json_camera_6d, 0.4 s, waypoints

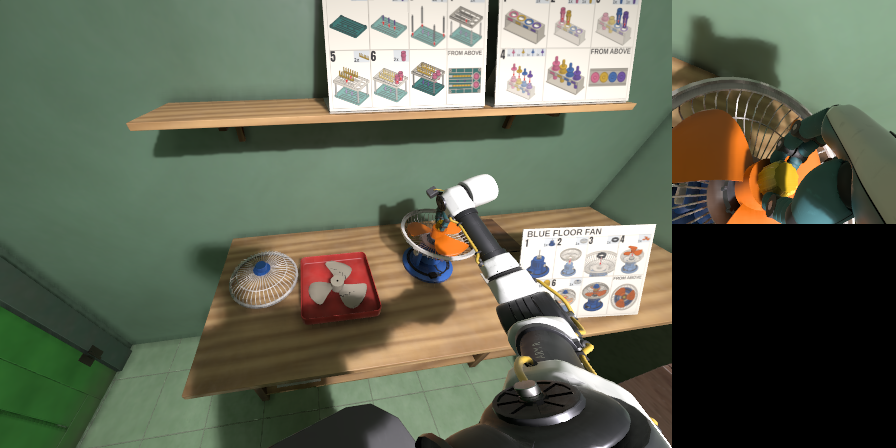R 365 0 776, 0 77 63, 19 -62 76, 24, tips 15 27 124, 24 66 125, 6 65 125, -9 40 58, -21 40 53. Base. Camera 704, 0 -77 -63
{"arm": {"position": [0.365, 0.000, 0.776], "rotation": [-0.983, -0.115, 0.146, 0.186, -0.621, 0.761], "gripper": 0.024, "thumb": [0.015, 0.027, 0.124], "index": [0.024, 0.066, 0.125], "middle": [0.006, 0.065, 0.125], "ring": [-0.009, 0.040, 0.058], "little": [-0.021, 0.040, 0.053]}, "base": [0.000, 0.000, 0.000]}

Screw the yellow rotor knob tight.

{"arm": {"position": [0.365, 0.000, 0.776], "rotation": [-0.455, -0.563, 0.690, 0.890, -0.291, 0.350], "gripper": 0.009, "thumb": [0.017, 0.047, 0.118], "index": [0.022, 0.056, 0.122], "middle": [0.006, 0.055, 0.121], "ring": [-0.010, 0.042, 0.056], "little": [-0.021, 0.041, 0.051]}, "base": [0.000, 0.000, -0.001]}
